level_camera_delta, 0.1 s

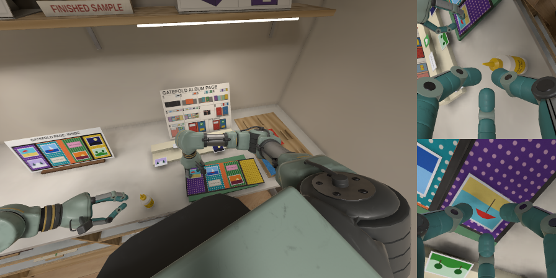R -79 640 345, 0 100 0, -98 0 -21, 33, tips 0 -25 147, 21 12 147, -21 12 146. L -300 508 155, 60 67 44, 24 37 -90, 14, tips 0 15 147, 13 -7 147, -14 -7 147. Base. Head -29 49. Camera 685, 0 75 66, 100 0 0

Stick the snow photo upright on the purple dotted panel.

R500471499500500500499i500500500m500500500 L500500499500500500500i500500500m500501500 B500500500
